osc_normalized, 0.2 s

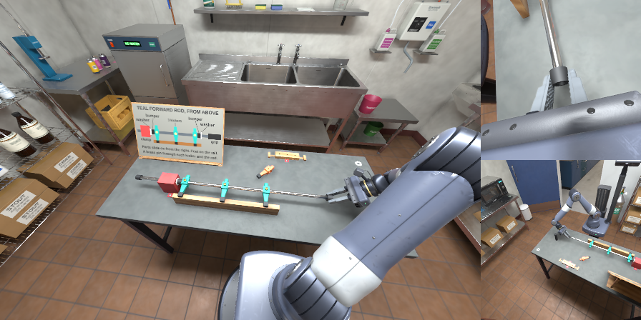R 401 -168 917, -1 70 -71, 100 2 0, 24. Base. Head 8 48. Camera 19 163 1526, 66 9 -74, 14 -99 0

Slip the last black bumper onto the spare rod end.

[0.001, 0.088, 0.003, 0.000, 0.000, 0.000, 0.99, 0.000, 0.000, 0.000, 0.000, 0.000]
